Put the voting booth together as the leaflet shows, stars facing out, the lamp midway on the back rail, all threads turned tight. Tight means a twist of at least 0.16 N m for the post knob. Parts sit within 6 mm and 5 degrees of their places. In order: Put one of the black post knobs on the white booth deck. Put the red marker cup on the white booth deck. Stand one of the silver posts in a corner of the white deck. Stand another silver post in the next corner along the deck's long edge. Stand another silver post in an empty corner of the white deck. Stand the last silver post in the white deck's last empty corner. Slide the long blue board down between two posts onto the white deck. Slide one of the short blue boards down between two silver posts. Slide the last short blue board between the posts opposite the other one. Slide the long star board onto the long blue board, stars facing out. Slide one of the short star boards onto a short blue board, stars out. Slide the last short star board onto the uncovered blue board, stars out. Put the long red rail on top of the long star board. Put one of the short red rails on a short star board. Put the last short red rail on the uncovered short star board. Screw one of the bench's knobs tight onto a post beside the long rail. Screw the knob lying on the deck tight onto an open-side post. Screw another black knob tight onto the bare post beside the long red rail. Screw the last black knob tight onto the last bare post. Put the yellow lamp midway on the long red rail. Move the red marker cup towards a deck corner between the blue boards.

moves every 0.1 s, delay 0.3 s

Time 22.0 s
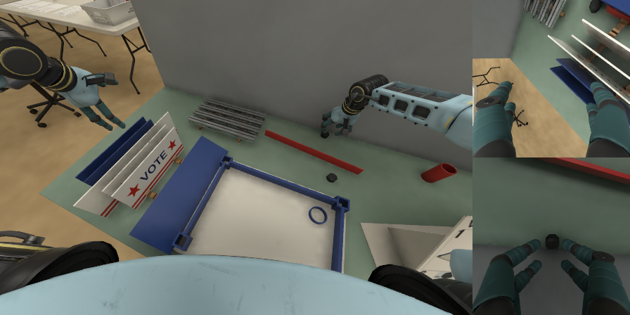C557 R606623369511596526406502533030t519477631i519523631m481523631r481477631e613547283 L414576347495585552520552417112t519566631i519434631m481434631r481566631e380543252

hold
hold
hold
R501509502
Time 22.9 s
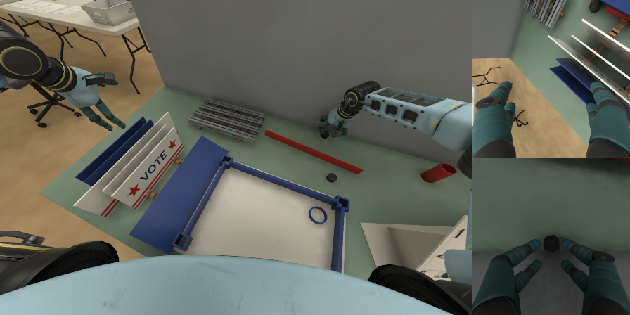C556 R606629372512596527408500539030t519477631i519523631m481523631r481477631e612550285 L414576347495585552520552417112t519566631i519434631m481434631r481566631e380543252

hold
hold
R500501499
hold
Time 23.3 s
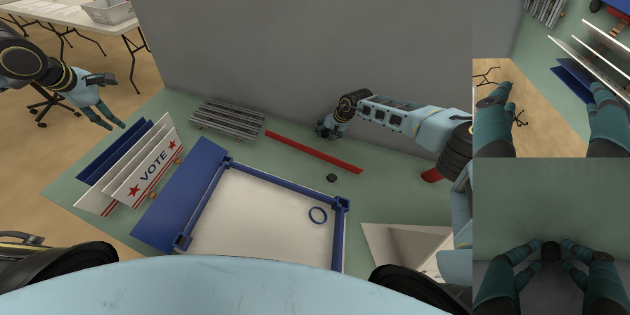C557 R607635374511596527408500539030t519477631i519523631m481523631r481477631e608555287 L414576347495585552520552417112t519566631i519434631m481434631r481566631e380543252

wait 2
Rt500504500i500496500m500496500r500504500
hold
Rt500504500
Rt500504500i500496500m500496500r500504500
Rt500503499i500496499m500496499r500504499
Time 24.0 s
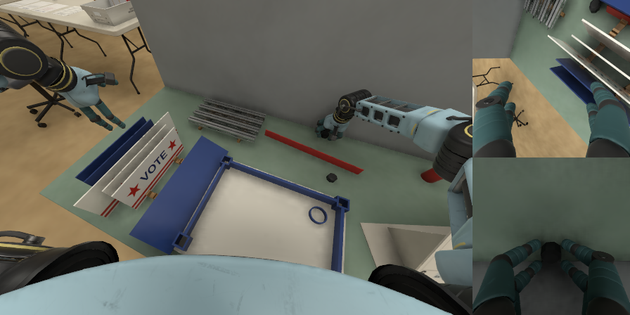C556 R607636374512596527408500539027t519478631i519522631m481522631r481478631e608555288 L414576347495585552520552417112t519566631i519434631m481434631r481566631e381543252

Rt500508498i500489497m500489497r500511497
Rt500512495i500482493m500482493r500518493
Rt500509497i500487495m500486495r500514495
Rt500505499i500492498m500493498r500508498
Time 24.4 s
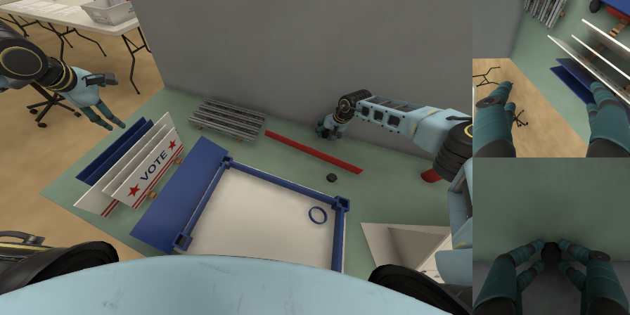C556 R607636374512596527408500539019t518483630i519518630m481517630r481483630e608555288 L414576347495585552520552417112t519566631i519434631m481434631r481566631e381543252

R500500497499500501500t500500501i500500501m500505502r500496502
R499500495497500502500t500499501m500506503r500495502
R498501492494500503500
R496501489490500504500t500501500r500497502
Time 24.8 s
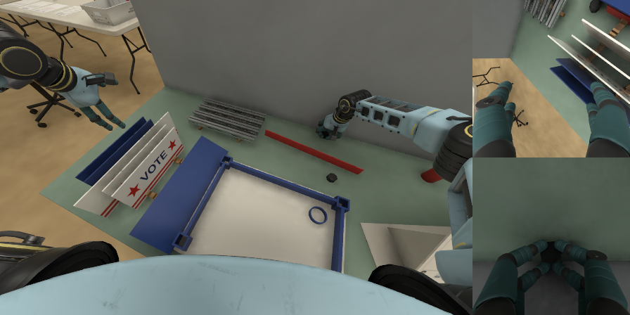C557 R607636374512596527408500539010t519487629i519513629m481509628r481490628e608555288 L414576347495585552520552417112t519566631i519434631m481434631r481566631e381543252

R495502486488500506500t500501500i500499500r500496502
R494502485486500506500m500504502
R494503484486500506500
R495504485486500506500i500499500
